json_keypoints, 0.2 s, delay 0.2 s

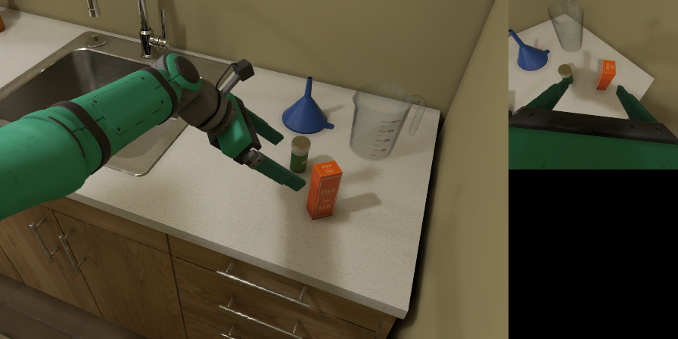R 652 468 128, 56 43 -71, 60 -80 0, 118. Camera 808 -106 678, -25 67 -70, 93 38 2
{"arm": {"points": [583.9, 416.8, 212.9, 609.9, 523.0, 128.1, 693.2, 413.3, 128.1]}}

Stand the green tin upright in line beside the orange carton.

{"arm": {"points": [548.2, 504.1, 171.0, 582.1, 611.0, 86.3, 658.7, 486.4, 86.1]}}
